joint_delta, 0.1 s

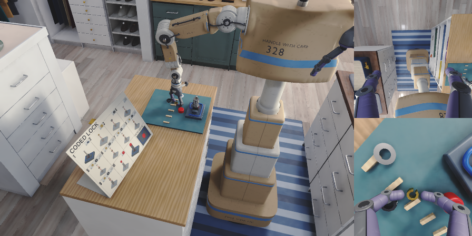R joints 7 77 -113 91 16 -14 45, -33 -528 10, 0 0 -100, 69 72 0, 29, tips 0 -24 130, 0 22 130. L joints 155 -14 -146 65 -43 85 -97, 396 83 616, 1 0 -100, 0 -100 0, 126, tips 0 75 146, 0 -74 147. Torso joints 738. Base. Camera 1119 -258 1062, -69 -16 -70, -22 98 -1

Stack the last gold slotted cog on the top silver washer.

R499498500497503502501499t500502500i500500501 L500499500499500501500500 B500500500
